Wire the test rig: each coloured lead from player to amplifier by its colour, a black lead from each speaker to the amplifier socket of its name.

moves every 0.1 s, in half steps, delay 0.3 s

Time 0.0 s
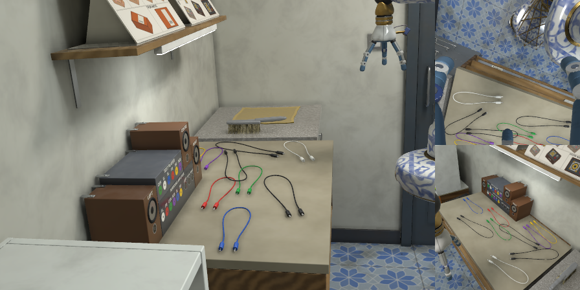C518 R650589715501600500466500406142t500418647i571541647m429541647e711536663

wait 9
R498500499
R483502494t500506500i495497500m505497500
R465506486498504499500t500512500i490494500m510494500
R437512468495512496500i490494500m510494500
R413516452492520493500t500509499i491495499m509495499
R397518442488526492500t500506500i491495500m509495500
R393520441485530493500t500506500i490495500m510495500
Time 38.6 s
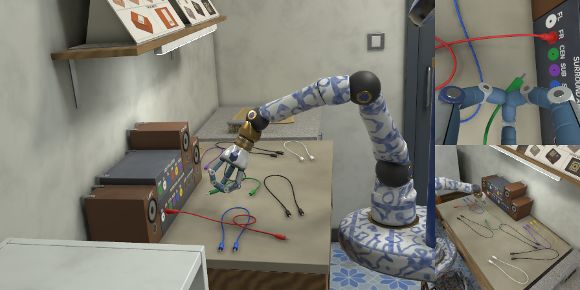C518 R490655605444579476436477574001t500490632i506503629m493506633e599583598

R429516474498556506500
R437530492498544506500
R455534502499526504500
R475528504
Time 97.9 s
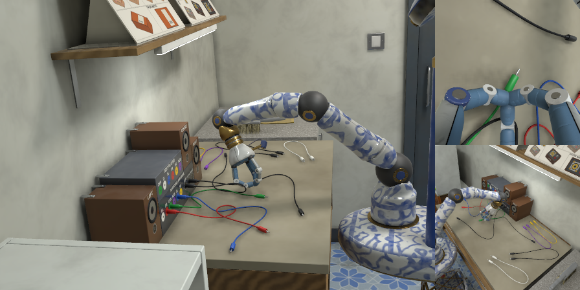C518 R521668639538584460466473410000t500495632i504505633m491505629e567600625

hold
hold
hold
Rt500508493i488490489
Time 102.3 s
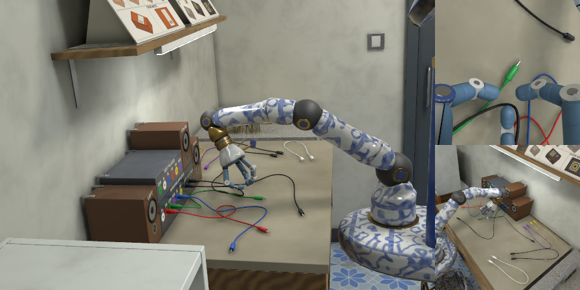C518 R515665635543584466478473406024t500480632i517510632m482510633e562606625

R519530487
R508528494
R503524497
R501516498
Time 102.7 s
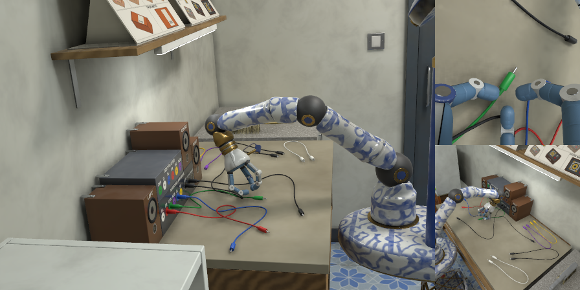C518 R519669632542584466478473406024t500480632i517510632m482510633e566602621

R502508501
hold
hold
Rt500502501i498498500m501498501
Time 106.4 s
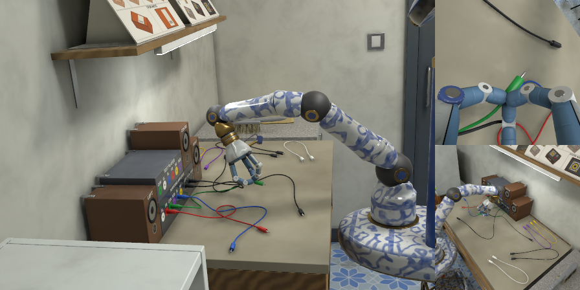C518 R520660631542584466478473406001t500490632i506503629m493506632e568600621

R522484454509518509500
R534484431506534506500
R537492420500546500500t500508495i494497496m510492492e570450467
R539504420495554496500i493497495m511492491e567458476
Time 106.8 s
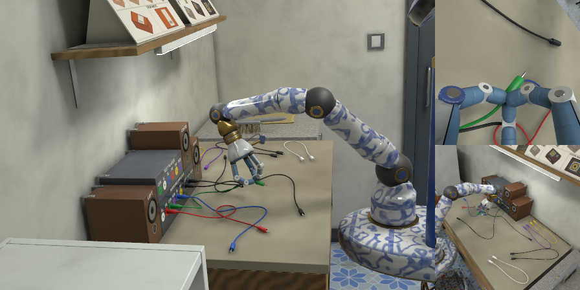C518 R521659628537587468477475406001t500490632i506503629m493506632e571596619

R535522427491558495500t500509494i492496495m512491490e564462485
R532534435489558494500i492496494
R528542440491552497500t500509493
R525544449492542497500
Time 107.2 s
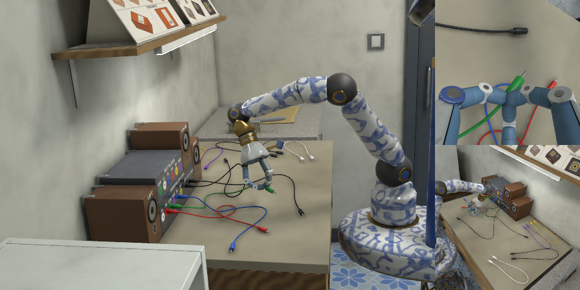C518 R529659611524587456446475420001t500491632i506503629m493506633e586586613

R522542461494528498500
R515536469496516501500
R509526480497508501500
R506516489
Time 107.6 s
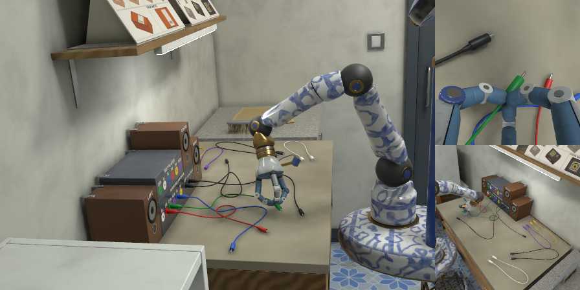C518 R534668598509583444421472446001t500491632i506503629m493506633e597580612

R502508494t500508495i493497496m511491491
Rt500507496i495498497m509492493
hold
hold
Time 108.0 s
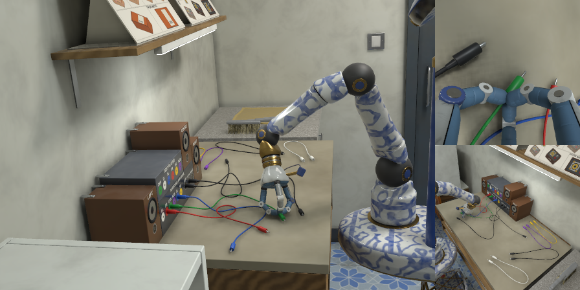C518 R536673594506582443418471450001t500491632i506503629m493506633e599579612

Rt500507495
Rt500503496i499500498m505495494
Rt500495499i506504501m496500498
Rt500490500i511507502m490503499
Rt500489501i511507503m489504500
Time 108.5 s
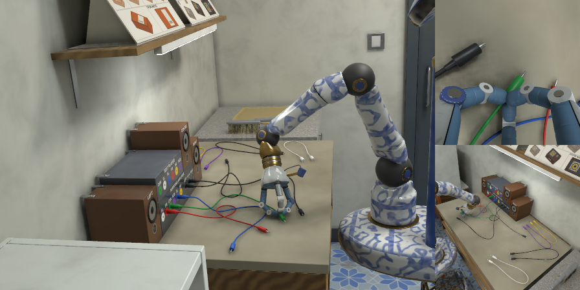C518 R536674594506582443418471450001t500491633i506503630m493506633e599579612

hold
Rt500497500m496502501
hold
hold
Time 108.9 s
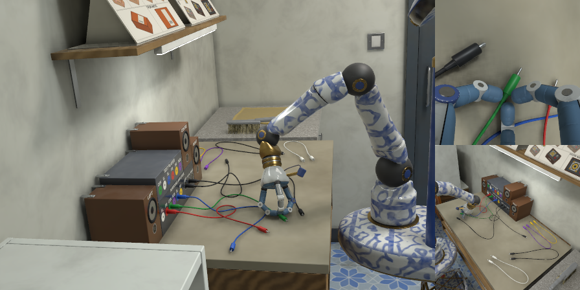C518 R536674594506582443418471450017t500483633i514508631m486508632e599579612

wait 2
R500492500
R500484500
R500472500
R500462500
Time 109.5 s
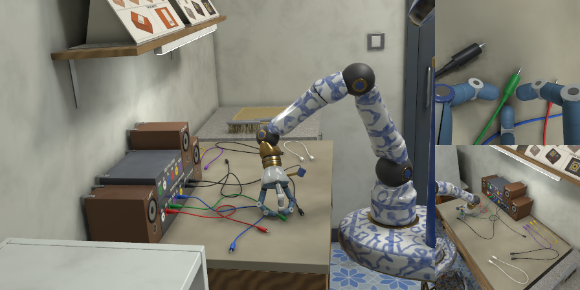C518 R536674594506582443418471450025t500479633i518510632m482510633e599579612

R500458500
R500458500
R500472500
R500490500
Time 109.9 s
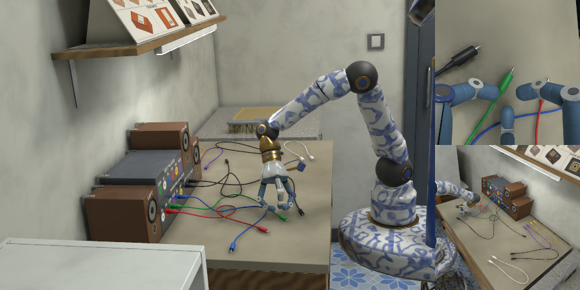C518 R536668594506582443418471450025t500480633i518510632m482510633e602578613

hold
hold
R496490513
R489480532500506500500
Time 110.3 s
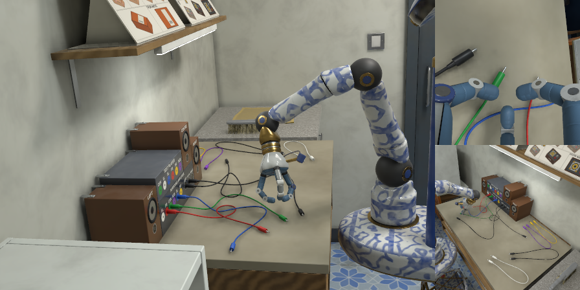C518 R536662594506582443418471450025t500480633i518510632m482510633e604577615

R478478565500524500500
R469480593500542500500e501498515
R465488611500556500500e501500515
R466496609500562500500
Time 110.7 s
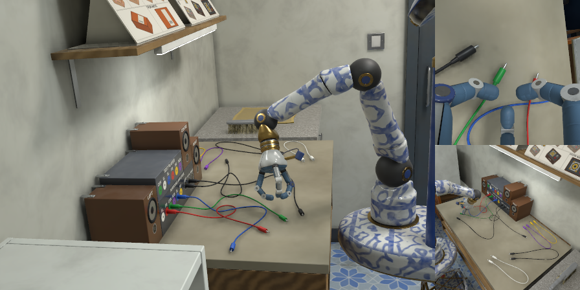C518 R534660597505582443417471452025t500480633i518510632m482510633e604577615

R468500608502564501500
R473500601503564499500
R475500593503566499500
R477500589502568501500
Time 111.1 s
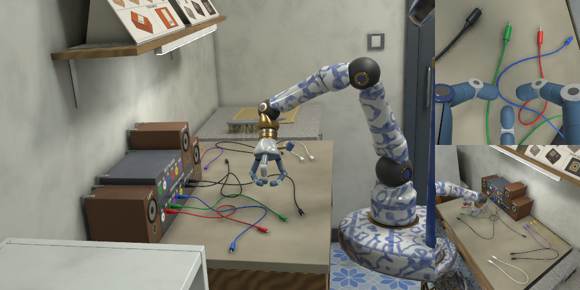C518 R527657619483582445405471486025t500480633i518510632m482510633e605576619

R480500586502566501500
R481500582502566501500
R482500578502566501500e509498497
R483500577502566501500
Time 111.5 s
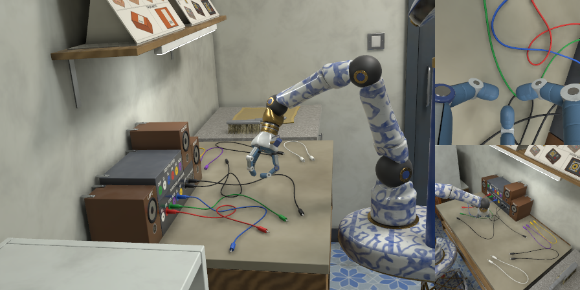C518 R521658640461582459409472531025t500480633i518510632m482510633e607576622

R484500575503566499500
R484498573503566499500
R484498573502566501500
R484500573502566501500e458516463
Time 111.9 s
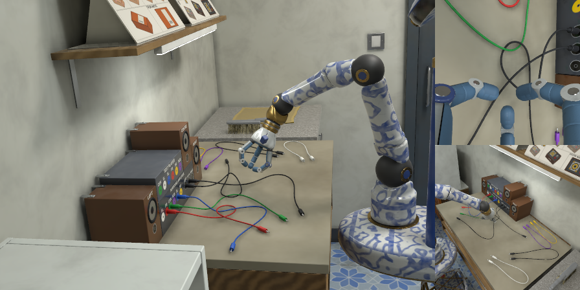C518 R516658658446583483434472570025t500480633i518510632m482510633e608575622

R486500573502566501500e438526452
R485500575502566501500
R485500577500566500500
R485500577500566500500
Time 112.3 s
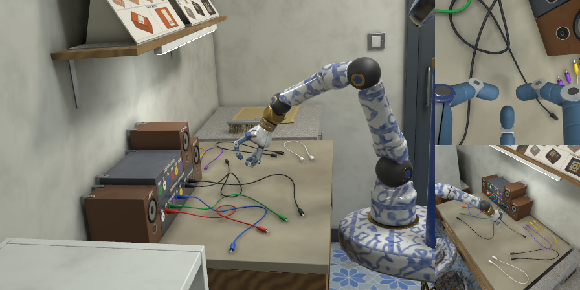C518 R513658675446583509475473593025t500480633i518510632m482510633e603577617

R484500579502566501500
R482500585502566501500
R475502589500564500500
R467506586500562500500
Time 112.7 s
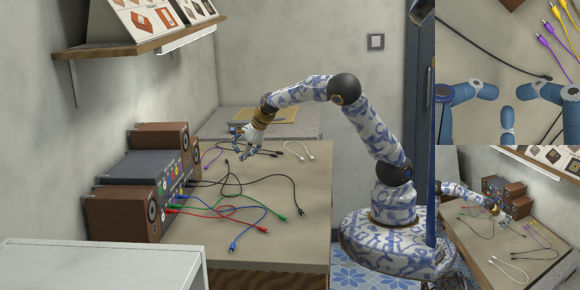C518 R511658692457584533521474594025t500480633i518510632m482510633e585587608

R458520568502554501500
R454534548502544501500
R464534526501524503500
R479526512499508502500
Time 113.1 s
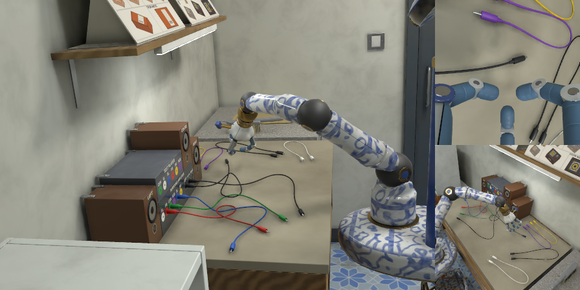C518 R506658711478584549562473574025t500480633i518510632m482510633e564606612

R491510501
hold
hold
hold
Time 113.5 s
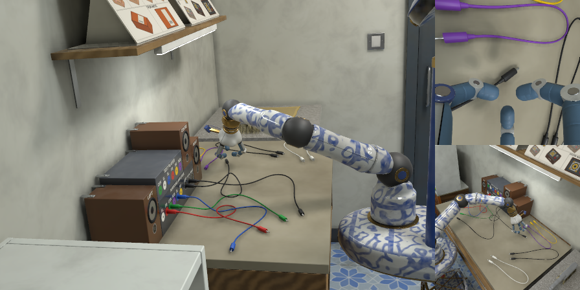C518 R499665718489584553576473559025t500480633i518510632m482510633e555619620

R497506508
R494514517502500501500
R494524523
R494528523
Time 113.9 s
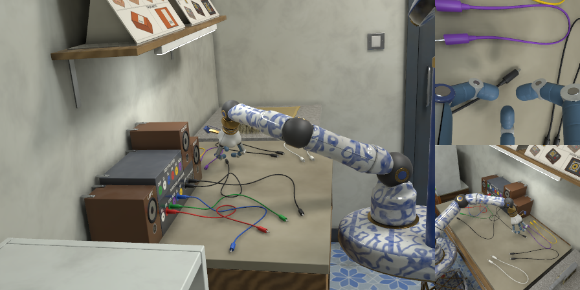C518 R499665718489584553576473559025t500480633i518510632m482510633e555619620

R496528518e490522511
R497528508
R499522502
R500516500
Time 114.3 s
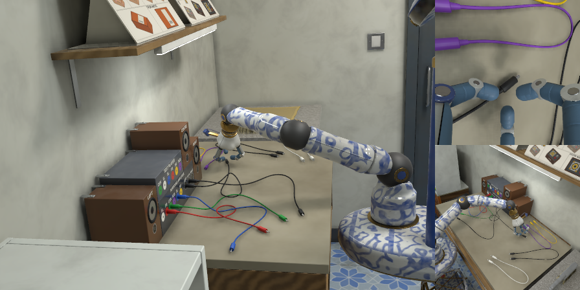C518 R498670722489584553576473559025t500480633i518510632m482510633e553622624

R500508500
hold
hold
Rt500505500i496498500m504497500
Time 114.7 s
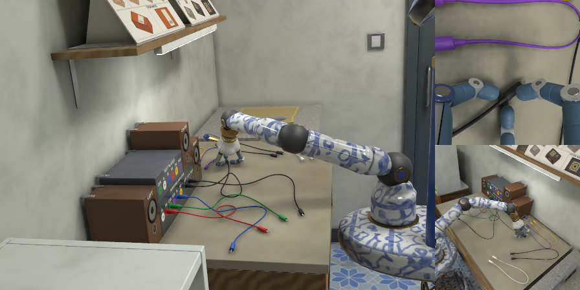C518 R497674724489584553576473559024t500480632i518510632m483510633e552625624

hold
Rt500505500i496498500m504497500
Rt500504500i496498500m504497500
Rt500504500i496498500m504497500
Ri496497500m504497500
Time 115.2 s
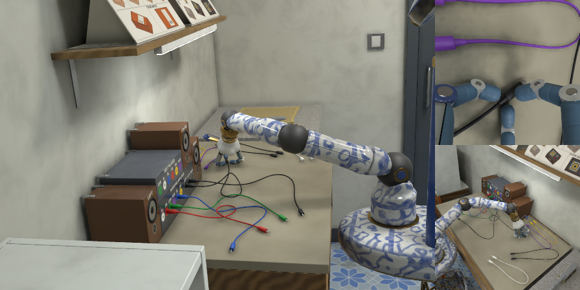C518 R497675723489584553576473559019t500483632i515509632m485509633e552625624

Rt500504500i501500500m504497500
Rt500504500m500500499
Rt500500499i498499499m502499499
Rt500501498i495497497m504497496
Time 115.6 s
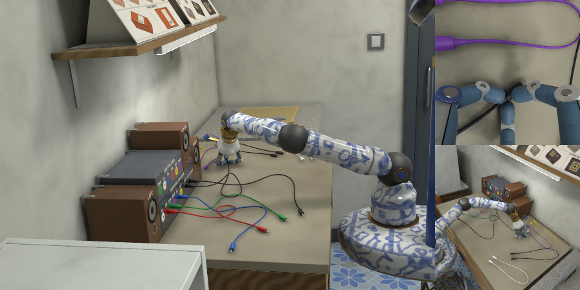C518 R497675724489584553576473559010t500488632i513507633m489506633e552625624

Rt500501498i493496497m505497497
Ri495497498
Ri497499500
R500502500t500503498i499500501
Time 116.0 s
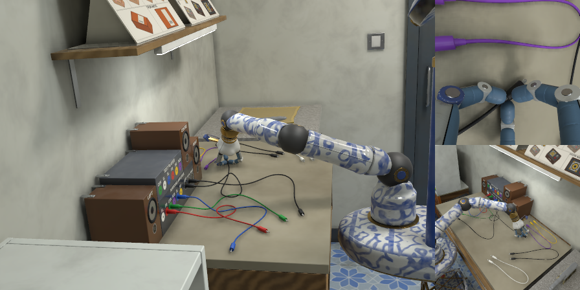C518 R497675723489584553576473559008t500489632i512507632m490506633e552625624

hold
Rm504497497
hold
R500496500
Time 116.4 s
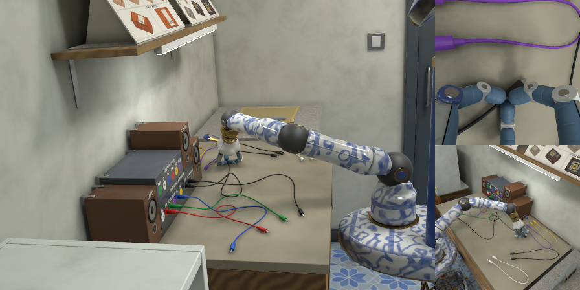C518 R497675723489584553576473559006t500489632i510505630m491505632e552625624

R500486500i500500501
R500474500t500503497i499500500m504496496
R500468500t500505497i498498500m505496496
R500464500i495497497m506496496
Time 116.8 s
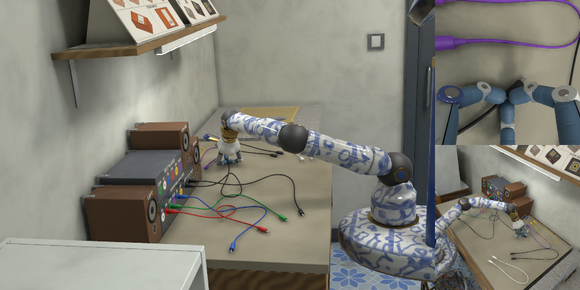C518 R497674723489584553576473559006t500489632i510505631m491505632e552624624

R499462502i494497496m507496495
R500460500t500505497i494497496m508495494
R500462500t500506497i495498498m508494494
R500472500
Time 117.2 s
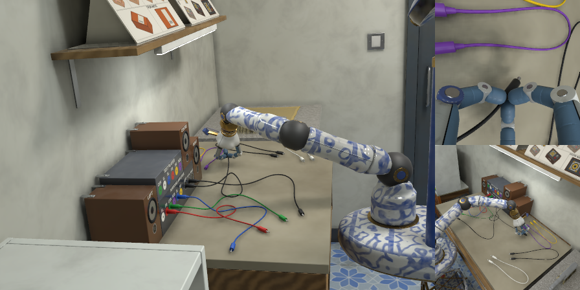C518 R497667723489584553576473559004t500490632i508504630m492506632e553622625

hold
Rt500507496i495497497m509493493
hold
hold
